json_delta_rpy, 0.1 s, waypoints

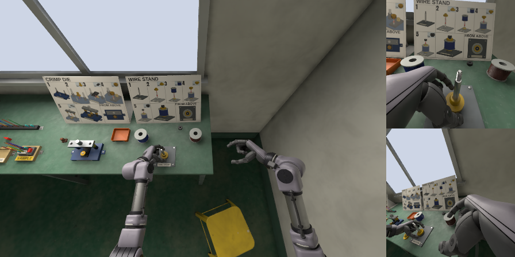R 441 -172 232, -7 82 -57, 100 9 0, 36, tips 15 11 124, 24 82 126, 5 44 74, -11 40 66, -27 38 59. L 501 174 30, 11 -58 -81, -95 -30 8, 37, tips 15 -9 124, 23 -79 126, 5 -44 70, -11 -40 63, -27 -38 56. Base. Head 0 62. Camera 224 0 872, 47 0 -88, 0 -100 0

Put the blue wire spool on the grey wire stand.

{"right": {"position": {"x": -0.1, "y": 0.1, "z": -0.3}, "thumb": {"thumb_x": -0.1, "thumb_y": -0.2, "thumb_z": 0.0}, "index": {"index_x": 0.1, "index_y": 0.2, "index_z": 0.0}, "middle": {"middle_x": 0.0, "middle_y": 0.0, "middle_z": 0.7}, "ring": {"ring_x": 0.0, "ring_y": 0.1, "ring_z": 0.0}, "little": {"little_x": 0.0, "little_y": 0.0, "little_z": -1.6}}, "left": {"position": {"x": 0.0, "y": 5.0, "z": 5.0}, "grip": 0.37, "thumb": {"thumb_x": -0.5, "thumb_y": -1.6, "thumb_z": 0.0}, "index": {"index_x": 0.2, "index_y": -2.1, "index_z": 0.0}, "middle": {"middle_x": 0.0, "middle_y": 0.0, "middle_z": 3.9}, "ring": {"ring_x": 0.1, "ring_y": 0.3, "ring_z": 3.0}, "little": {"little_x": -0.1, "little_y": 0.5, "little_z": 2.3}}, "base": {"forward": 0.0, "left": 0.5, "turn_left": 0.0}, "head": {"pan": -0.7, "tilt": 0.0}}
